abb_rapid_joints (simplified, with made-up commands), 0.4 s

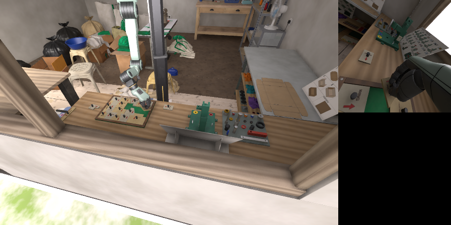R joints -79 4 106 30 -87 -50, 50 470 87, -1 1 -100, -70 71 1, 5, tips 19 42 148, 31 68 150, 8 66 149, -13 50 69. Torso joints 738. Base. Camera -7 1377 886, -10 -71 -70, -99 16 -2
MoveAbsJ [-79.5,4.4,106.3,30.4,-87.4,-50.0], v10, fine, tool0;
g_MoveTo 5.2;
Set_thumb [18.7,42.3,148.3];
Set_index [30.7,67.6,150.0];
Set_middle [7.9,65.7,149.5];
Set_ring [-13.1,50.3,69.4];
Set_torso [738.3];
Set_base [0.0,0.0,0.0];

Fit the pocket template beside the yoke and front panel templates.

MoveAbsJ [-71.8,-1.8,110.4,26.1,-82.0,-43.7], v200, fine, tool0;
g_MoveTo 0.0;
Set_thumb [19.8,49.1,146.6];
Set_index [29.8,63.8,148.8];
Set_middle [8.1,63.6,148.7];
Set_ring [-13.2,50.3,69.8];
